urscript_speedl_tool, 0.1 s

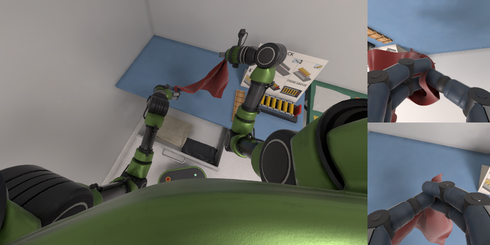R 207 455 551, -1 62 78, 100 0 1, 0, tips 0 -2 140, 12 1 143, -12 7 145. L -41 622 473, 51 62 60, -71 -9 70, 0, tips 0 1 140, 12 -6 143, -12 -6 144. Base. Head -9 66. Camera 1684, 0 91 41, 100 0 0

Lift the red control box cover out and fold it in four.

speedl(in_tool([-0.033, 0.084, 0.018, -0.03, -0.06, 0.05]), a=5) # right
rq_move(255) # right
set_thumb([0.000, 0.000, 0.000]) # right
set_index([0.000, 0.000, 0.000]) # right
set_middle([0.000, 0.000, 0.000]) # right
speedl(in_tool([-0.053, -0.020, -0.101, 0.09, 0.14, 0.12]), a=5) # left
rq_move(254) # left
set_thumb([0.000, 0.000, 0.000]) # left
set_index([0.000, 0.000, 0.000]) # left
set_middle([0.000, 0.000, 0.000]) # left
set_base([0.000, 0.000, 0.00])
set_head([0.00, 0.00])
